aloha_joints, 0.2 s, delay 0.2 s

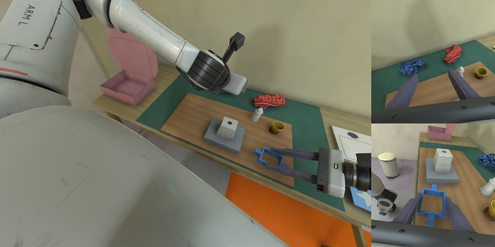R joints 33 40 -33 91 -81 75 -67, 472 -102 67, 0 82 -57, 100 1 1, 65. L joints 121 39 -125 125 -139 63 102, 568 151 230, 82 -4 -56, -5 -100 0, 80. Torso joints 329. Base. Camera 130 45 512, 49 37 -79, 60 -80 0
[2.120, 0.685, -2.178, 2.190, -2.432, 1.105, 1.787, 0.63, 0.576, 0.689, -0.580, 1.581, -1.413, 1.316, -1.173, 0.51, 0.329, 0.000, 0.000, 0.000]

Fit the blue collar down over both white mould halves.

[2.123, 0.686, -2.177, 2.190, -2.427, 1.104, 1.784, 0.63, 0.754, 0.590, -0.615, 1.619, -1.433, 1.396, -0.980, 0.47, 0.328, 0.000, 0.000, 0.000]
